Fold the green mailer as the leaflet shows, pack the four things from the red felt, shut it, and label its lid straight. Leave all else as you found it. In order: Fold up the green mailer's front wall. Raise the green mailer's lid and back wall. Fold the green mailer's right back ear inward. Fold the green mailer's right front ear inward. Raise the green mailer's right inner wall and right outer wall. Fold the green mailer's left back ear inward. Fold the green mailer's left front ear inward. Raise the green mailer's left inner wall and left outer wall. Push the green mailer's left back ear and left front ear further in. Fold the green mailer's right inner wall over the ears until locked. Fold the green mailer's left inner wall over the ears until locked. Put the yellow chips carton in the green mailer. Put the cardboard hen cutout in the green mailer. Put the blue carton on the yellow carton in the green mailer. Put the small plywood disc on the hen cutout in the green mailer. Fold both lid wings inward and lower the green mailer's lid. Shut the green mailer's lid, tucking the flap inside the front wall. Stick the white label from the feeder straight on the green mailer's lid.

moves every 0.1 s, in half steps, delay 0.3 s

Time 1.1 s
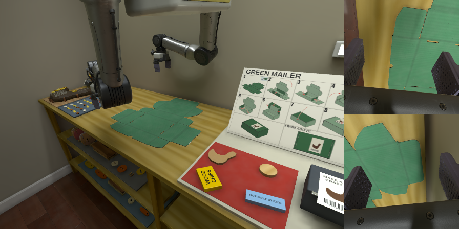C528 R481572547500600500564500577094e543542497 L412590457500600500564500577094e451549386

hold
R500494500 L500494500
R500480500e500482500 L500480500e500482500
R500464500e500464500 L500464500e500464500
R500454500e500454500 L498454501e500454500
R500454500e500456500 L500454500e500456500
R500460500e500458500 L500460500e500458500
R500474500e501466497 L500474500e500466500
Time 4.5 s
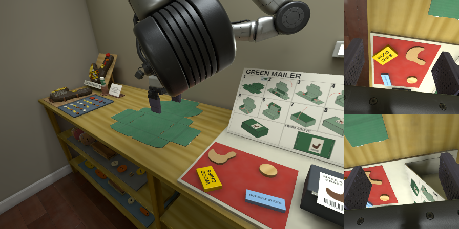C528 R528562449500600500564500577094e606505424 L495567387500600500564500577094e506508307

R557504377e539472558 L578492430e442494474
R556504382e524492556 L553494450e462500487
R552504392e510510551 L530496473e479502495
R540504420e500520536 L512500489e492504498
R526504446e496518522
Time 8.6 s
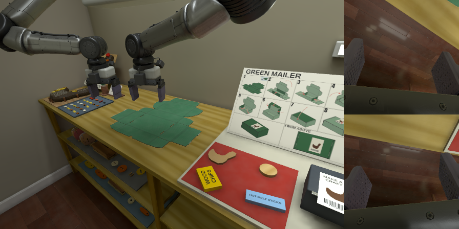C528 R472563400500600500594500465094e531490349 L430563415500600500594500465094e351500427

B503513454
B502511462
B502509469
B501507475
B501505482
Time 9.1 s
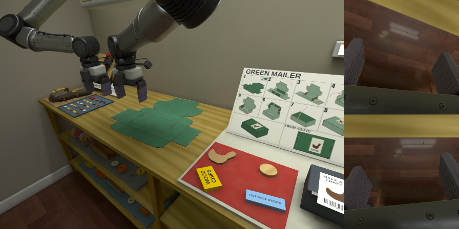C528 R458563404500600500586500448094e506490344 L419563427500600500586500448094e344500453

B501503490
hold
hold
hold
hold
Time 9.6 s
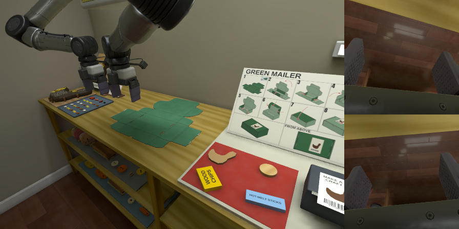C528 R454563406500600500582500443094e498490343 L416563431500600500583500444094e342500461

hold
Le499494491
Le495478472
Le493462454
Le496456447
Le497454446
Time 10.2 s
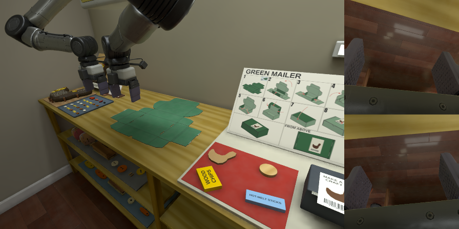C528 R454563406500600500583500444094e498490343 L416563431500600500583500444094e342500460

Le502454446
hold
hold
hold
hold
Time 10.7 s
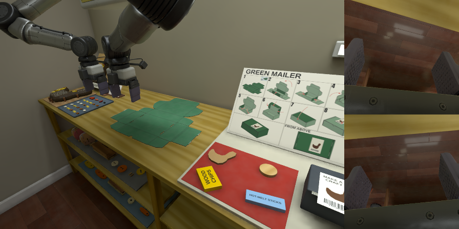C528 R454563406500600500583500444094e498490343 L416563431500600500583500444094e342488446

L508506504500510500494e505520514
R500500500500500500494 L518514512500522500487e512550535
R501502502500498500500e507510503 L533526521500540500500e523582562
R498508504500492500481e517522510 L542534527500554500481e535590563
R496522508500478500500e533548524 L550542534500564500500e544584555
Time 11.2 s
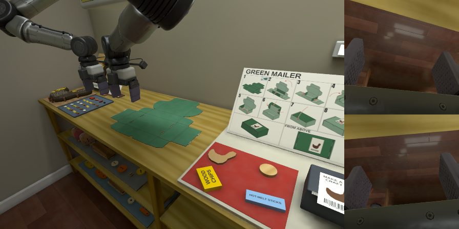C528 R453563406500600500583500444094e498490343 L417564431500600500580500440094e343492449

R490536510500462500469e543568538 L552544534500568500490e550576548
R488552515500446500500e537572547 L555544535500570500500
R485560517500436500474e522566550 L554542533498570501494
R484566518498432501500 L552544534498570501500
R485566520498430501479 L554544536500570500493
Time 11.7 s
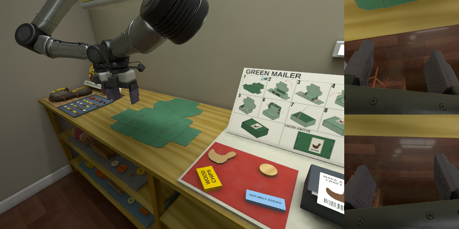C528 R452569407500600500592500461072e506503350 L429574439500600501538500408069e354514464

R483564521500430500500 L554542536500570500500
R482564520500430500484 L555542535500568500500
R484566518498430501500 L555546535500564500500
R485566520499430503487e512548564 L555552535499558498500
R482564520501434502500e511544565 L557560538498542501500
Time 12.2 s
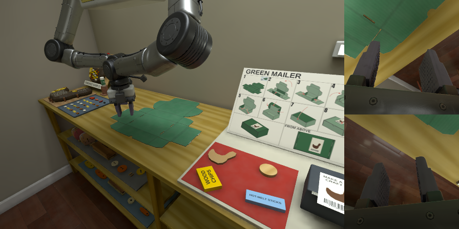C528 R447586412501600500597499523033e508518364 L443585449500600500475500403056e370528479

R482562520500440500493 L561568541498524501500
R484558518498456501500 L564576541500510500500
R484552518498474501497 L557580538
R484546518500492500500 L549580532
R484544516500502500495 L535576522
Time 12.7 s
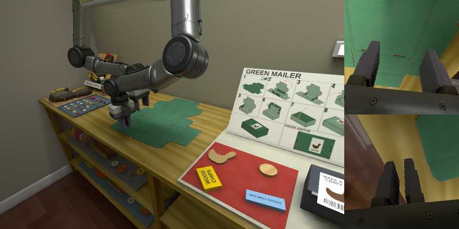C528 R443602417500600500571499571010e509527378 L457599458499600500441500419056e384535489

R484540516500506500500 L518564512499500498500
R484536516500506500500 L508546504
R487528513 L500528500
R494520509501504502500 L500514500
hold
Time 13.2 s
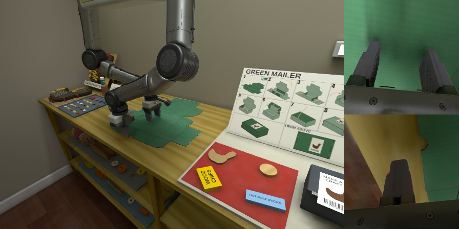C528 R439615421501600500564500577000e503531387 L468620466500600500440500420056e398539491

hold
hold
hold
hold
hold
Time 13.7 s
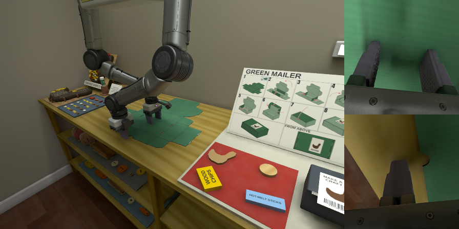C528 R437619423500600500566500575000e500532389 L468623466500600500440500420056e400539490

hold
R503504501499500498500
R504510502 L500510500
R506516505499500498500 L500512500
R508518504501500497500 L500514500
R507514507501500497500
R507510507 L500516500
R508506509499500498500
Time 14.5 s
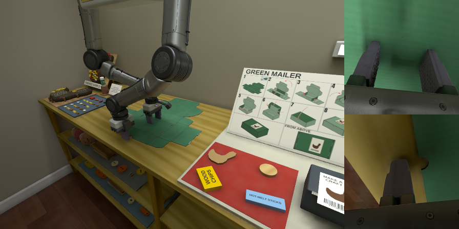C528 R438622424501600500566500575000e500533391 L468623466500600500440500420056e400539490

R511502509
R513502513
R513502513
R510502508502500499500
R506500505503500501500
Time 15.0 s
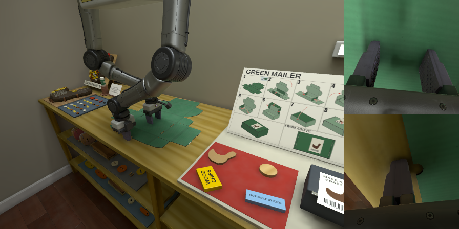C528 R440623426502600499566499575000e500534393 L468623466500600500440500420056e400539490

R506498505506500505500
R506496505512500511500
R505494504521498520500
R505492504529496524500e551496480
R506490505530490519500e546496483
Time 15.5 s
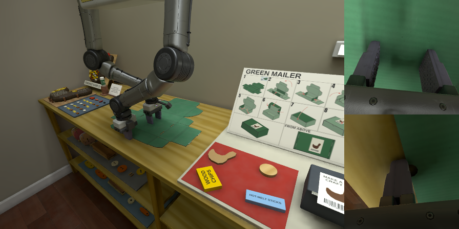C528 R440623427497600503565499576000e502533392 L468622466500600500440500420056e400539490

R506488505529484507500
R504486507527486489500
R504484507525490473500
R507484510523498463500
R509484513522506458500
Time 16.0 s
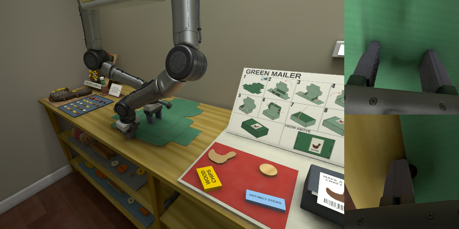C528 R441621428484596523559490580000e511533388 L469623466500600500440500420056e400539490

R512480518520514458500
R517474525517516462500 L493516497
R524470532510514469500
R530470540503512479500
R536476546497508492500
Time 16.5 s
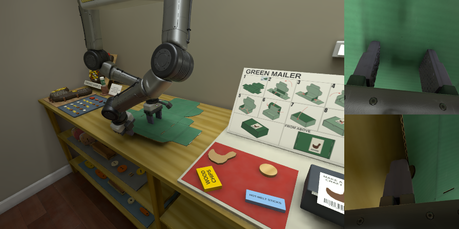C528 R443616430520589542552455572000e498530385 L469623466500600500440500420055e400539490

R538486549491504501500e530508511
R540498548486500507500
R540510548483500511500
R535520541486500512500
R528526534490500510500
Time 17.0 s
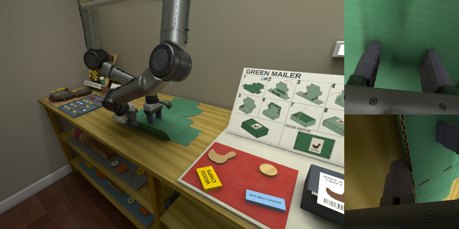C528 R451611440527589536554455572000e500531387 L469623466500600500440500420055e400539490

R521528524492500506500
R513522513
R504510499
R498494489498500501500
R489478473
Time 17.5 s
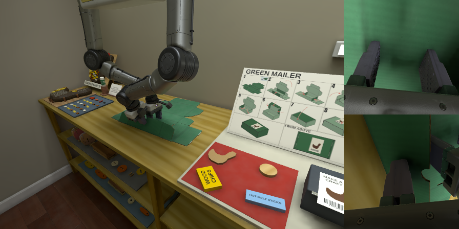C528 R456615448521594528556465575000e504533391 L469623466500600500440500420055e400539490

R484468458
R478464440
R479466430500500500516
R488466426497500502500
R507464428493500504532e531476453
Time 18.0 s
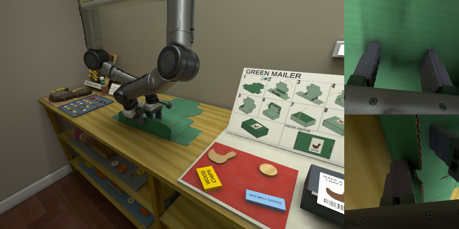C528 R454610442520594527556466575000e504532388 L469623466500600500440500420055e400539490

R535460430488500508500 L493514497
R561456437483500511540 L493512497
R579458453481500515537 L493502497500498500500
R589468474481500515540 L491492497500494500508
R597482500481502515500 L489482495500480500500
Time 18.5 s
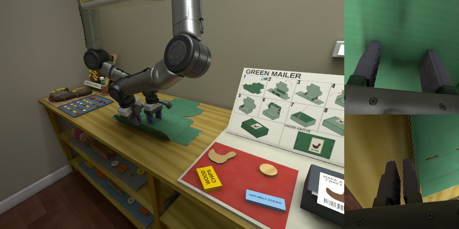C528 R457600424516596521558473577013e511525375 L469623466500600500440500420055e400539490

R602494522481502515529e594486518 L490476492500466500515
R598504545485504513500e581498534 L482484488500448500500e474494469
R588512559488506508518e561504541 L479492487500436500513
R575520575493508504500 L475496485500430500500
R570524585497512502507 L478496481500430500505
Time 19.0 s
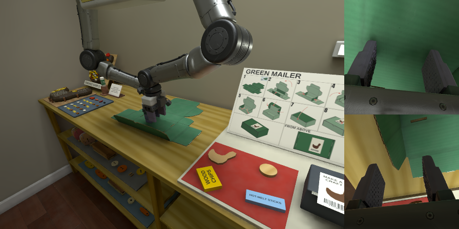C528 R484595424502600503561496579062e539518372 L466619464500600500461500408071e395538486

R567526592500514500500 L478498481500430500500
R565526592500514500507 L479500483500430500505
R566526593500514500500 L478500479500428500500
R566524593500514500507 L478500479501430502503
R566526593500514500500 L477502477501432502500
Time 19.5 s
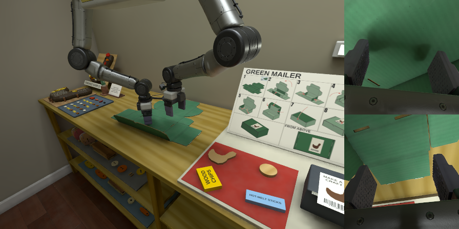C528 R502601447500600500569500572085e547523385 L460618459500600499524499403087e388534471

R565528592500514500500 L479506480500436500500
R562532591501512502500 L484512484500448500500
R556536590499508506500 L488516489502462499500
R550542584500506510500 L496522493502480499500e507500493
R540544577499504513500 L496526498
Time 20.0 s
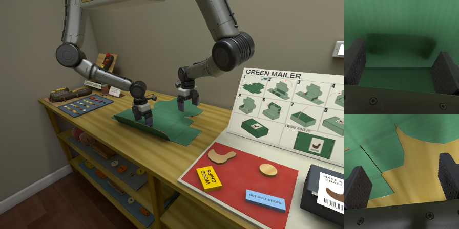C528 R519608471499600499577501563092e549529403 L455619454500600499574500433090e386529456

R527534554500502510500 L501522502
R518520534499502506500 L500516500
R508512512499500503500 L500518500500500500500
hold
R501500497500500500500
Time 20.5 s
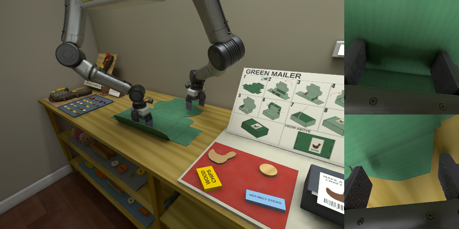C528 R527617488490600498579509560092e548531419 L454623453500600500580500440090e388529455

hold
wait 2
R502504499499500498500
R500508500498500497500
R500516500497498495500
R500520500496498493500
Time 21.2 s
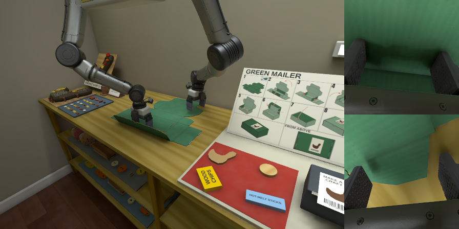C528 R528618489490599498579509560092e548532420 L454623453500600500580500440090e388529455

R499520498496500493500
R494514499497500495500
R491506494
R486506490497500499500
R483504490
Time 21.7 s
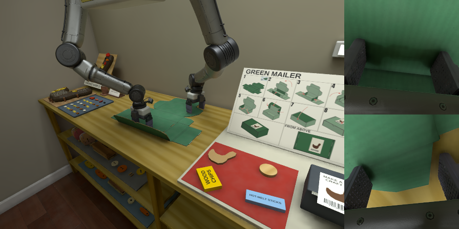C528 R527622489495600495579507560092e545533424 L454623453500600500580500440090e388529455

R484504487
R488504489498498504500
hold
R493500493501498504500
R493498493504498507500
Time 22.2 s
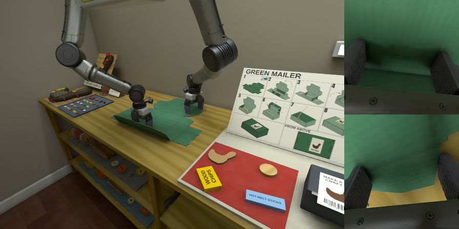C528 R525622488497600495580505560093e544533423 L454623453500600500580500440090e387529455

R493494493510500510500
R493492493515500514500
R491492494517502518500
R491490494518506519500
R489490498516512520500
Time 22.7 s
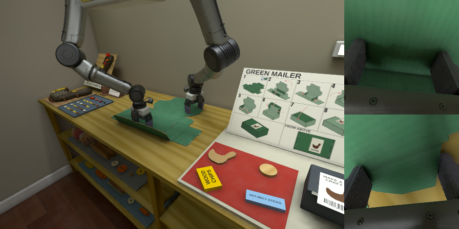C528 R525621488491600503580505560093e546533419 L454623453500600500580500440090e387529455

R487488499513518520500
R487484499512518521500
R489480498511516527500
R487474495511510531500
R486468490513506530495
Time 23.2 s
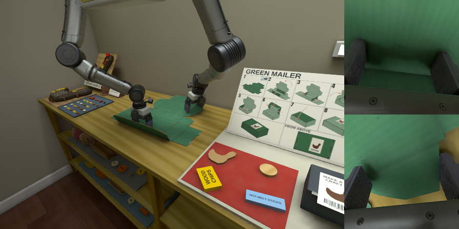C528 R524618489477595519585511552093e547531411 L454623453500600500580500440090e387529455

R484460487512502525500
R483454485510500522482
R481450479505498518500
R479448476500496514480
R474452472496494512500
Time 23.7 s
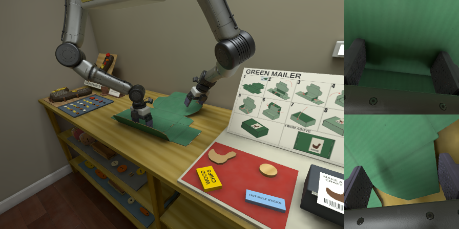C528 R524609488458586531584523550082e553527404 L454622453500600500580500440090e387529455

R473458470496492512482 L502518506
R470468470497486514500
R507506507501502497500 L499502498
hold
R506510513
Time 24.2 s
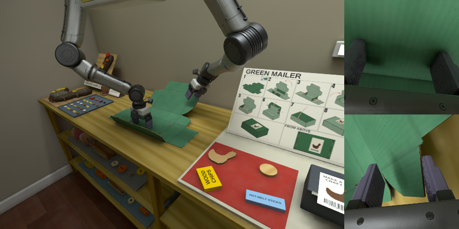C528 R520597482449581528578530555049e558522398 L454623453500600500580500440090e387529455

hold
hold
hold
L502506499
L502508499498502501500
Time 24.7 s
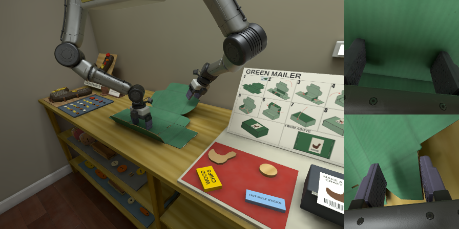C528 R522599484453583530581528552049e557523399 L454622452500600500580500440090e387528454

R499498498 L500512500498504501500
R498496497501500502500 L501516502500506500500
R496492493501500504500 L501518502
R493486490500500507500 L501520502500506500500
R489480483500500507500
R485478478500500507500
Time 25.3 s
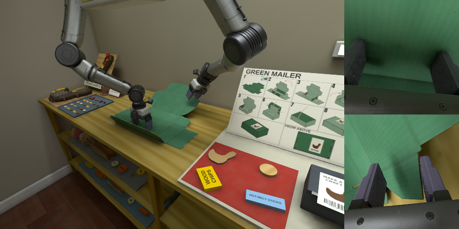C528 R522599484452583530581528552049e558522399 L454623452500600500579500439090e387529454

R480480475500498507500
R475482474499496506495
R472484473501492504500
R471488471502488506484
R473496470504484507500
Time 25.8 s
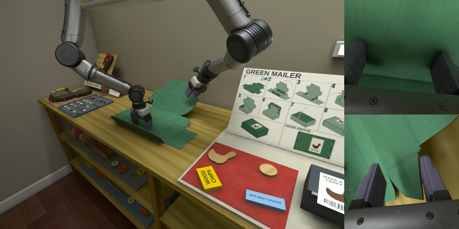C528 R519593480448580530579532552049e559520394 L454623452500600500579500439090e387529455

R474502472506480508485
R482510474506478508500
R491518477506480508484
R500520478504482507500
R504518485503484505488
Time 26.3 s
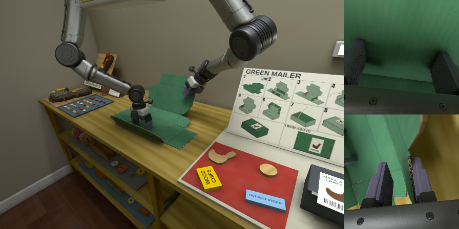C528 R513592473440576526570534563021e560518392 L454623452500600500579500439090e387529455

R507514493502490503500
R505510497
R504506499500498500500
hold
hold
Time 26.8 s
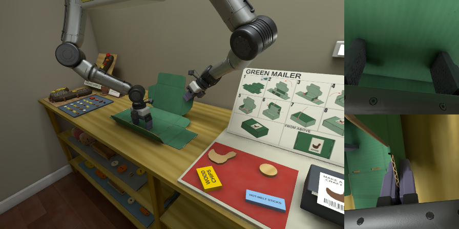C528 R513596470433572521559534573002e561518394 L454623452500600500578500438090e388529455

hold
hold
R502492499498500501500
R499484496497502502500
R494470492492504506500
R490460485490504510500
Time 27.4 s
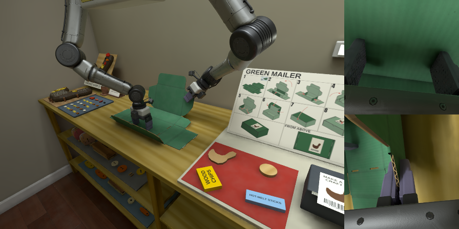C528 R513596470433572520559535573002e561519394 L454623452500600500578500438090e388529455

R483458478485502513500
R475462471484502516500
R468470464487500513500
R462478458
R460486455498498504500
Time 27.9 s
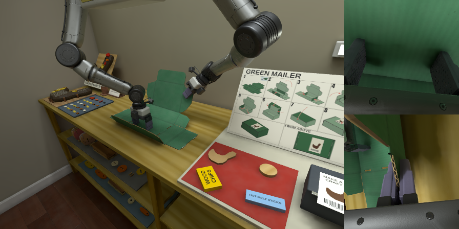C528 R512589468431570517559542569002e563516392 L454623452500600500578500437090e387529455

R457494454503500498500
R460502455509500492500
R460506455512500489500
R461512457515500487500
R462516458517500486500
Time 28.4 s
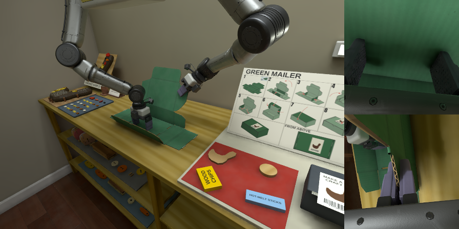C528 R503583458430570517559542569002e563511383 L454623452500600500578500437090e387529455

R464520461519500485500
R469520465521500481500
R473520470521502481500
R478520474519502485500
R486516483514500488500
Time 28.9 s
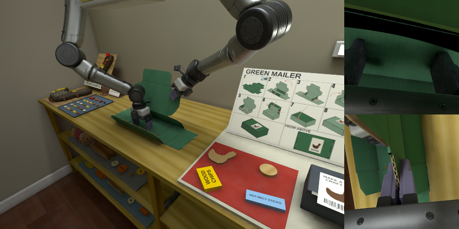C528 R494585447439574527562525574002e556509372 L454623452500600500578500437090e387529455

R493512493508500494500
R506504505498500501500
R518498519491502508500
R531490535486502515500
R541486547481502518518
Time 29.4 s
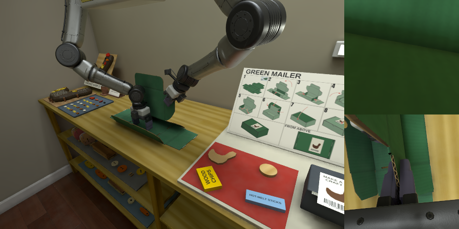C528 R489587442446576536564509576002e551508367 L454623452500600500578500437090e388529455

R549488554479502519500e543512553
R549496554481502518500
R545502552485502513500
R544506550488502508520
R541508535491502504500
